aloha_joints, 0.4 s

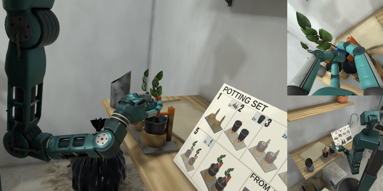R joints 55 -15 119 128 -66 73, 426 -137 1052, 100 9 2, 4 -21 -98, 17, tips 0 17 130, 14 8 155, -15 8 155. Torso joints 651. Base. Camera -228 -717 1367, 68 66 -32, 71 -70 7
[0.966, -0.258, 2.078, 2.235, -1.155, 1.269, 0.12, 0.000, 0.017, 0.130, 0.014, 0.008, 0.155, -0.015, 0.008, 0.155, 0.651, 0.000, 0.000, 0.000]

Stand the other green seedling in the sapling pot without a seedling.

[0.963, -0.265, 2.041, 2.235, -1.167, 1.241, 0.02, 0.000, 0.017, 0.130, 0.006, 0.003, 0.152, -0.005, 0.003, 0.150, 0.651, 0.000, 0.000, 0.000]
